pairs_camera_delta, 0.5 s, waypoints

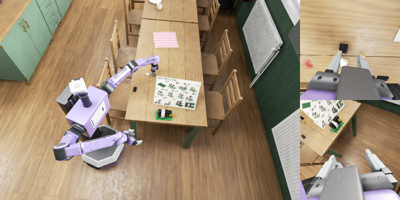R -101 268 1421, 48 10 87, 61 68 -41, 94. L 40 -293 2121, -5 56 83, -23 80 -55, 51. Base. Camera 2431, 4 -55 -84

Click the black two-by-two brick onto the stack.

R: position x=+0 y=+1 z=+0 | L: position x=+6 y=-14 z=+24 rotation rx=+0.6 ry=+0.5 rz=-0.1 | base forward=+0 left=+0 turn_left=+0.0
